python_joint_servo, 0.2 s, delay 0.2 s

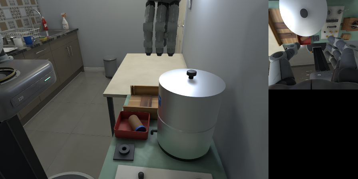R joints -38 17 -24 99 -19 79 87, 547 138 423, -1 -7 -100, -10 -99 7, 89, tips 0 -57 176, 30 55 178, 0 56 178, -30 55 178. Torso joints 837. Base. Camera 537 -371 547, -14 86 -49, 99 13 -4
arm.servo_j([-0.668, 0.288, -0.426, 1.732, -0.338, 1.386, 1.510])
arm.gripper.move(0.089)
arm.move_thumb(0.000, -0.057, 0.176)
arm.move_index(0.030, 0.055, 0.178)
arm.move_middle(0.000, 0.056, 0.178)
arm.move_ring(-0.030, 0.055, 0.178)
torso.move(0.837)
base.move(0.000, 0.000, 0.000)

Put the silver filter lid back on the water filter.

finish()
